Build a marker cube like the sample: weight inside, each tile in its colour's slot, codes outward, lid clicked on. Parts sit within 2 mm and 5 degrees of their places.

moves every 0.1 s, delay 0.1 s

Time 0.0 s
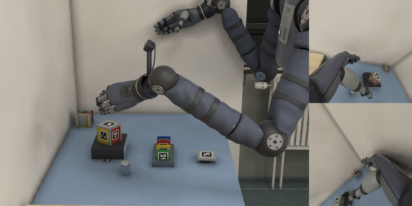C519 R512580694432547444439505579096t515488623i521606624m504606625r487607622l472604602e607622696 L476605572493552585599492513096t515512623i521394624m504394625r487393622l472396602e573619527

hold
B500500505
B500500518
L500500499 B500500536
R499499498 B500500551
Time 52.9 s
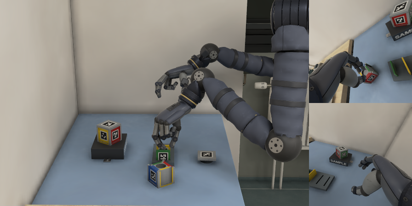C519 R514636662475587458403479516063t515508624i523586625m506586625r490540566l479539560e624621700 L509646581498599486598505519014t515468624i524439626m506439625r490460566l479461560e583626533

L499501516495528499500e487491479
L499501516496528500500
L500501516496528500500
L500501516495528500500
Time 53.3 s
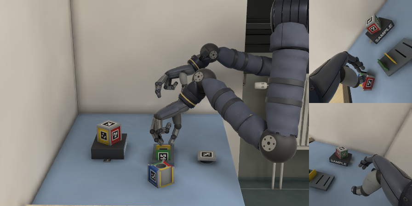C519 R514636662475587458403479516063t515508624i523586625m506586625r490540566l479539560e624621700 L509646587492598481598504483014t515468624i524439626m506439625r490460566l479461560e579623527

L500501516495528501500
L500501515495528502500
L500501515496528502500
L500501515496528503500
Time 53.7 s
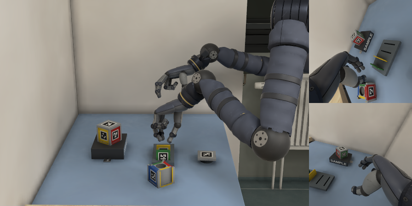C519 R514636662475587458403479516063t515508624i523586625m506586625r490540566l479539560e624621700 L508646593482596478583503444014t515468624i524439626m506439625r490460566l479461560e572618520

L500501515496528503500
L500501514497528503500
L500501514497528504500
L500501514497528504500
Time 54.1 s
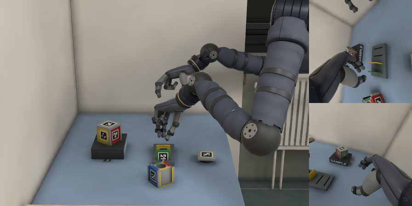C519 R514636662475587458403479516063t515508624i523586625m506586625r490540566l479539560e624621700 L508647600468593483549501413014t515468624i524439626m506439625r490460566l479461560e563610513

L500501514498528504500
L499503514499528505500
L499507513499527505500
L500513510499521504500
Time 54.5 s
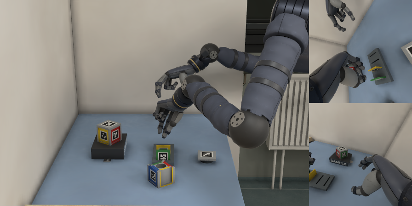C519 R514636662475587458403479516063t515508624i523586625m506586625r490540566l479539560e624621700 L507648607457590496510500400014t515468624i524439626m506439625r490460566l479461560e554603510

L500516507500514502500
L500512504501507501500
hold
L500500500500501500500
